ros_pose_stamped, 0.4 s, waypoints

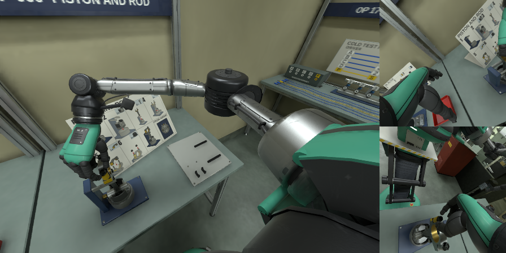R 397 36 235, -1 -1 -100, -76 65 0, 10, tips 15 29 124, 16 64 126, 7 43 74, -10 40 66, -21 39 60. L 401 270 312, 0 0 -100, -100 0 0, 96, tips 15 12 123, 21 -106 124, 4 -106 125, -13 -107 122, -28 -104 102. Base. Camera 89 -47 581, 63 -42 -65, -54 -84 2
right_pose: {position: {x: 0.3973, y: 0.0360, z: 0.2346}, orientation: {x: 0.419, y: -0.908, z: 0.005, w: 0.006}}
right_gripper: {position: 0.0098}
right_thumb: {thumb_x: 0.0155, thumb_y: 0.0291, thumb_z: 0.1241}
right_index: {index_x: 0.0155, index_y: 0.0642, index_z: 0.1256}
right_middle: {middle_x: 0.0065, middle_y: 0.0435, middle_z: 0.0739}
right_ring: {ring_x: -0.0100, ring_y: 0.0402, ring_z: 0.0660}
right_little: {little_x: -0.0214, little_y: 0.0389, little_z: 0.0596}
left_pose: {position: {x: 0.4012, y: 0.2705, z: 0.3122}, orientation: {x: 0.707, y: -0.707, z: 0.000, w: 0.000}}
left_gripper: {position: 0.0960}
left_thumb: {thumb_x: 0.0151, thumb_y: 0.0120, thumb_z: 0.1231}
left_index: {index_x: 0.0211, index_y: -0.1057, index_z: 0.1242}
left_middle: {middle_x: 0.0040, middle_y: -0.1062, middle_z: 0.1253}
left_ring: {ring_x: -0.0125, ring_y: -0.1069, ring_z: 0.1215}
left_little: {little_x: -0.0281, little_y: -0.1044, little_z: 0.1022}
base: {forward: 0.0000, left: 0.0000, turn_left: 0.000}

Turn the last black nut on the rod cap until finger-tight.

right_pose: {position: {x: 0.3974, y: 0.0378, z: 0.2346}, orientation: {x: 0.392, y: -0.920, z: 0.008, w: 0.005}}
right_gripper: {position: 0.0000}
right_thumb: {thumb_x: 0.0151, thumb_y: 0.0353, thumb_z: 0.1242}
right_index: {index_x: 0.0165, index_y: 0.0547, index_z: 0.1258}
right_middle: {middle_x: 0.0064, middle_y: 0.0436, middle_z: 0.0733}
right_ring: {ring_x: -0.0100, ring_y: 0.0403, ring_z: 0.0661}
right_little: {little_x: -0.0212, little_y: 0.0389, little_z: 0.0596}
